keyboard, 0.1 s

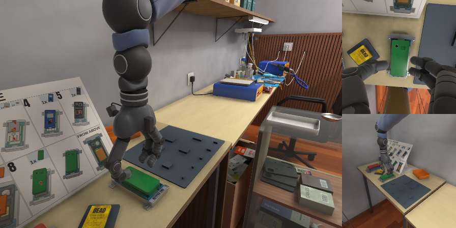R -94 306 401, -6 100 1, 56 2 83, 50, tips 0 -36 162, 15 36 166, -15 36 166. Camera 1150, -1 37 93, 100 2 0

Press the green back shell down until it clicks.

> d2 r20 j4 z15
